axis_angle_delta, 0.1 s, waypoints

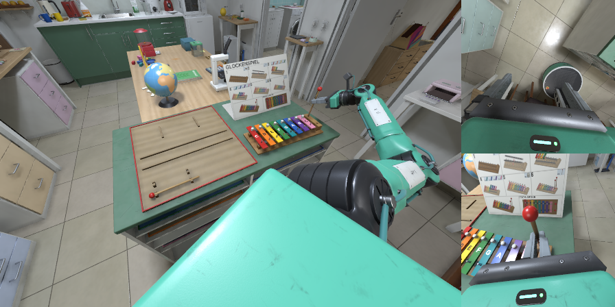R 312 -913 141, 88 -5 -48, -5 -100 0, 7. L 442 445 319, 0 0 -100, 0 -100 0, 110. Base. Head -46 48. Camera 106 -58 578, 46 -48 -75, -72 -69 0

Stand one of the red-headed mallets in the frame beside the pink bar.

right position: 0.0 0.0 -0.6; gripper: 0.0
left position: 0.0 0.0 0.0; rotation: -0.65 -0.76 0.01 0.1
base: 0.0 0.0 -0.1
head: 0.6 0.0
